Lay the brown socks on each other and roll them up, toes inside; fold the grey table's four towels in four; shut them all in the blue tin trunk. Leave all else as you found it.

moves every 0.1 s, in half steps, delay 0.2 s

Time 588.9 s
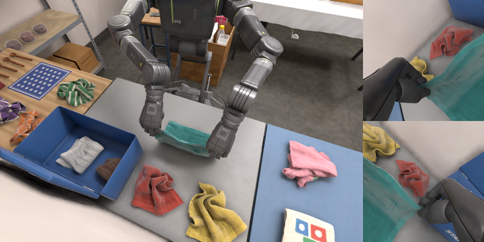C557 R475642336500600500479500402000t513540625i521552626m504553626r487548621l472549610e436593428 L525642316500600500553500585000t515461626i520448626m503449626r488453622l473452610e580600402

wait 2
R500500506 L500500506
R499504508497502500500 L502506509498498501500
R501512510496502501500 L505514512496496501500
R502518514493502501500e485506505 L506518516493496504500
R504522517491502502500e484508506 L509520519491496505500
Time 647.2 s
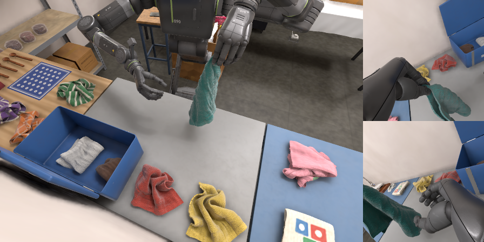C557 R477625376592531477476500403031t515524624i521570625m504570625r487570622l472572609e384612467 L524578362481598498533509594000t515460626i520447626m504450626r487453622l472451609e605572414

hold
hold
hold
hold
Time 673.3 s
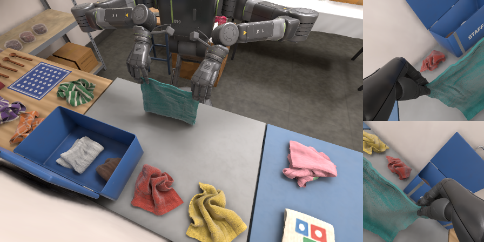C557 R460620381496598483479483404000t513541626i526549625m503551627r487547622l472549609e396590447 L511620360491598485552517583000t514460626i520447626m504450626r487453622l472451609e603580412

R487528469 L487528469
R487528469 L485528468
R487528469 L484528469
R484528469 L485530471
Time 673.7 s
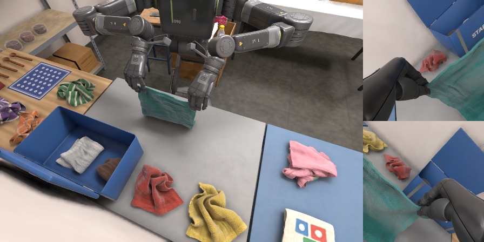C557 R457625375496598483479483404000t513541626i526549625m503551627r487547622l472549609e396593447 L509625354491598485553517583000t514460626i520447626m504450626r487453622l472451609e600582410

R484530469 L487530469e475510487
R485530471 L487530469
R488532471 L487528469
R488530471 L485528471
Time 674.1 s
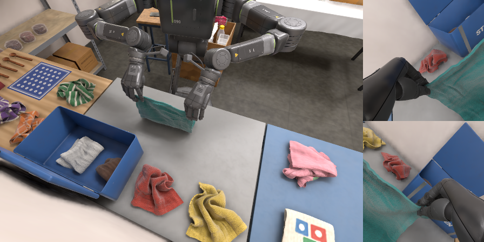C557 R454631368496598483479483404000t513541626i526549625m503551627r487547622l472549609e397596446 L506632347491599486553517583000t514460626i520447626m504450626r487453622l472451609e595585407

R488530471 L488530471
R486528472 L486528472
R488524474 L489526475
R491518481 L490518482
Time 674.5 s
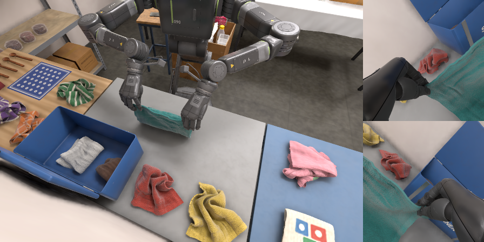C557 R452638361496599483479483404000t513541626i526549625m503551627r487547622l472549609e398600445 L503638340490598485553517583000t514460626i520447626m504450626r487453622l472451609e590588404

R494512490 L495510488
R497504497 L499504496
L500500500
L500498503
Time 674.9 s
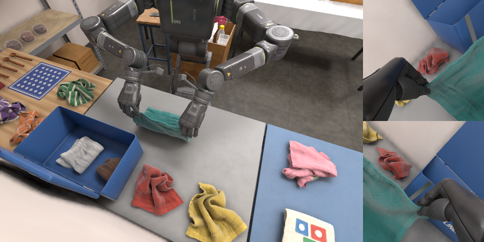C557 R450643356496598483479483404000t513541626i526549625m503551627r487547622l472549609e400602445 L501643335490598485552517583000t514460626i520447626m504450626r487453622l472451609e586591403

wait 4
R501498502
L501496502
hold
hold
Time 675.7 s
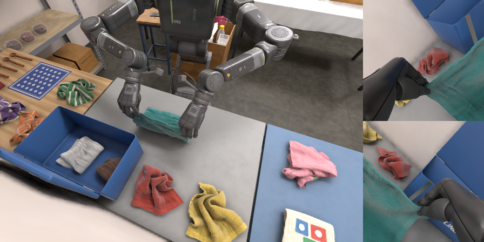C557 R450643356496598483479482404000t513541626i526549625m503551627r487547622l472549609e400602445 L501643335490598485552518583000t514460626i520447626m504450626r487453622l472451609e586591403

hold
hold
L500498503
hold
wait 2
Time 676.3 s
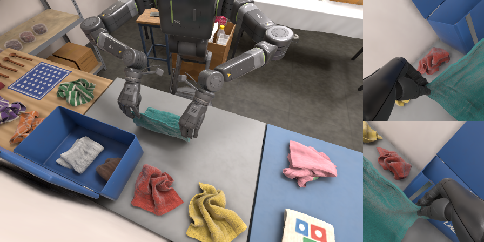C557 R450643356496598483479482404000t513541626i526549625m503551627r487547622l472549609e400602445 L501643335490598485552518583000t514460626i520447626m504450626r487453622l472451609e587591403

hold
R500500506502500499500 L501500507502500499500
R501504510 L502504511503500497500
R500510518506500498500 L501510520505498496500
R500516524509498498500 L502516527506498495500
R501520528507498499500 L503522531506498495500e500500500
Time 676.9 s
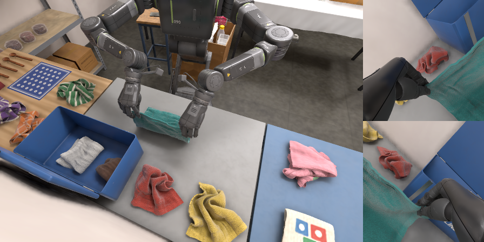C557 R450644358497599485479484403000t513541626i526549625m503551627r487547622l472549609e399603445 L501644337492599487552515584000t514460626i520447626m504450626r487453622l472451609e587591403

R502524530504498499500 L505522533e508502503
R502524533500498500500 L506522534498498501500e515508505
R502524533493498501500 L507526536495498504500
R503526534489498502500e481514521 L507526536491498505500
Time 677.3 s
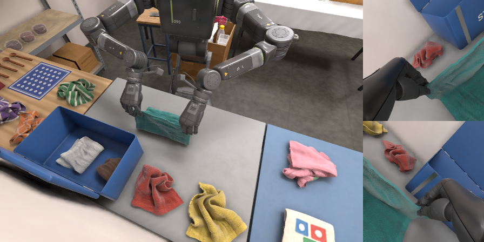C557 R450649364498599488480488403000t513541626i526549625m503551627r487547622l472549609e397605448 L502649343494599489551513585000t514460626i520447626m504450626r487453622l472451609e589592404

R503526534487498503500e483518523 L507526536488498508500
R503526534484498503500e486522523 L509526538487500509500
R506526534484498503500 L509526538487500509500
R505526533484498503500 L509526535485498507500
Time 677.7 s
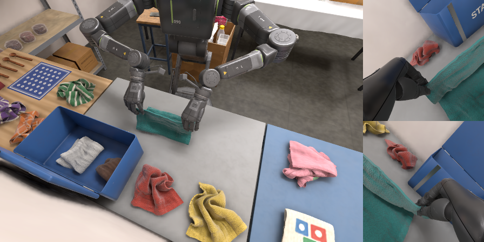C557 R451654369496598480482480404000t513542626i526549625m503551627r487547622l472549609e394608451 L503654349490598483550520585000t514460626i520447626m504450626r487453622l472451609e593596406

R505528533484498503500 L507528533485498507500
R505530533484500503500 L509530532487498509500
R506530532486500502500 L507528533488500508500
R506528532486498502500 L510528533488500508500
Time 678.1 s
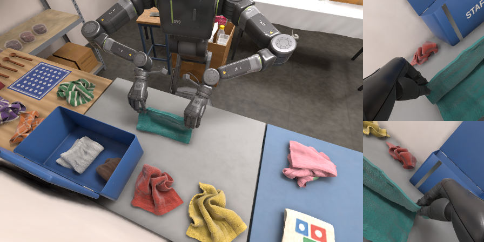C557 R452661376495595468484467407000t513542626i526549625m503551627r487547622l472549609e391615457 L505661357484595472547532582000t514460626i520447626m504450626r487453622l472451609e599606410

R506528532487498503500 L509530532488500508500
R506530532487500503500 L510532531488500508500
R506532529487500503500e502528517 L511530528487500506500
R507532526487500503500e503526516 L511530525487500506500
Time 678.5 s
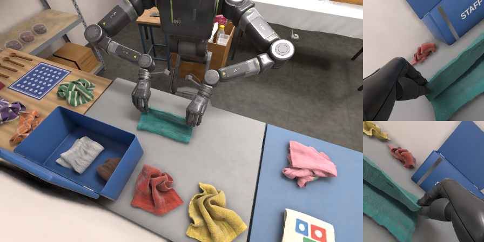C557 R453667382493591459485458410000t514542626i526549625m503551627r487547622l472549609e391622462 L507667362479591464545541579000t514460626i520447626m504450626r487453622l472451609e603614415

R507528523489500502500e505524515 L510528523490500506500
R504522517490500501500e505520512 L507522518493500504500
R502514511 L505514512495500504500
R501506507
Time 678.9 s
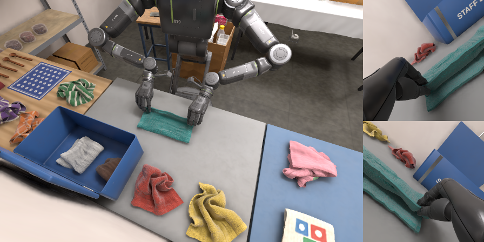C557 R454673386492587452485451414000t514542626i526549625m503551628r487547622l472549609e391626465 L508673367476587458543549576000t514460626i520448626m504450626r487453622l472451609e605620419

hold
hold
L501502502
R498498501
R498498501498500501500t504524490i494489495m502491495r500502500l500502500 Lt503475490i500515494m501506496r500499500l500499501
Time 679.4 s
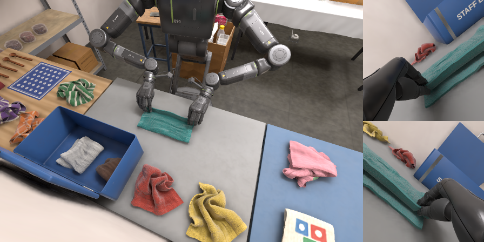C557 R454674387492587451485450414000t514542626i526549625m503551628r487547622l472549609e392627465 L508673367475586457543550575000t514460626i520447626m504450626r487453622l472451609e606621420

Rt502510496i495498498m501500497r500508500l499507501 Lt502489496i501504498m500498498r500492500l499493501
R498498501t502492498i496511500m501510498r500516500l499518501 L500496500t500506498i500491500m500490499r500485500l499486501
Rt502486499i498514500m501515500r500513500l499516500 Lt499512498i499493498m500489498r500484500l500483500
Rt502484499i498514499m501512499r501508499l501511499 Lt500514499i498488499m500487500l501490499
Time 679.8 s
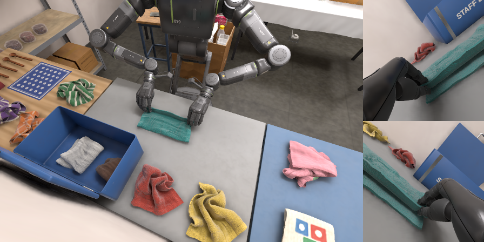C557 R454674386492586450486450415000t513543625i525550626m503553627r487549622l472551610e392627465 L509674367475587457543550575000t516459626i523447627m504448626r487451622l472449610e606621420

Rt500490500i498508500m500505499r500506500 Lt500509500i499492500m500493501r500495500l501495499
Rt500496500i499502500m500500499r500504500 Lt500503500i499496500m500497501
hold
R500498500t500499501 L498498501t500501500l500499500
